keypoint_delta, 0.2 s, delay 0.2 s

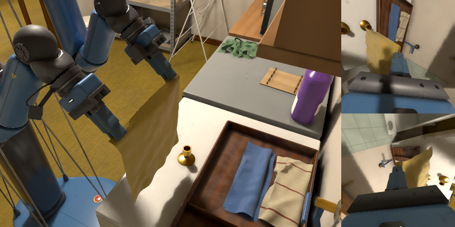R -107 416 401, 63 71 -32, -63 71 32, 2. L -3 415 606, 63 71 -32, 63 -71 -32, 2. Base. Camera 1610, 0 67 74, 100 0 0

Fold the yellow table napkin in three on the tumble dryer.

R500500500502496499497502502 L500500500503497499497503502 B499524500
